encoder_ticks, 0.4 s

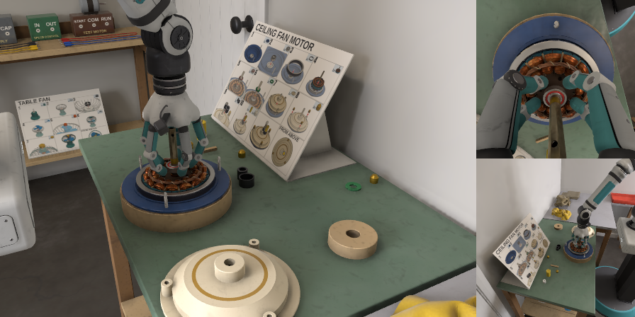R joints -20 16 130 2 35 -80, 426 139 89, -3 1 -100, -14 99 2, 46, tips 0 -31 147, 29 -9 147, 18 25 146, -19 26 146, -30 -10 147. Torso joints 661. Base. Camera 197 -640 511, 38 80 -46, 90 -43 -1
1821,2235,3524,2072,2445,1140,46,0,-31,147,29,-9,147,18,25,146,-19,26,146,-30,-10,147,661,0,0,2048

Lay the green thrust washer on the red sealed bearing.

1821,2224,3523,2071,2458,1140,50,0,-32,147,31,-10,147,19,26,146,-20,27,147,-31,-10,147,661,0,0,2048
